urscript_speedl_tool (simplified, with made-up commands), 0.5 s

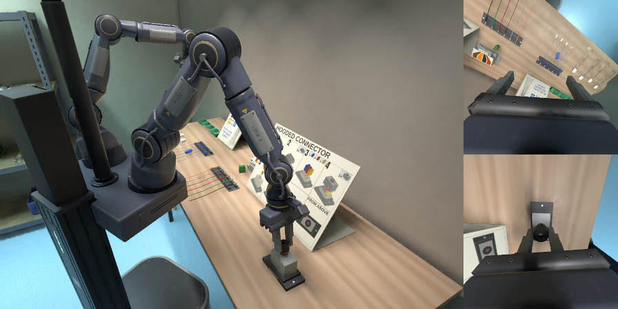R 120 567 553, 9 99 -14, -84 0 -54, 30. L -189 301 1260, 0 100 0, -81 0 59, 110. Base. Camera 669, -2 46 89, 100 4 0

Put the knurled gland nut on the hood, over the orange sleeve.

right: speedl(in_tool([-0.002, 0.001, 0.014, 0.00, 0.00, 0.00]), a=5)
right: rq_move(252)
left: speedl(in_tool([0.000, 0.000, 0.000, 0.00, 0.00, 0.00]), a=5)
left: rq_move(0)
set_base([0.000, 0.000, 0.000])
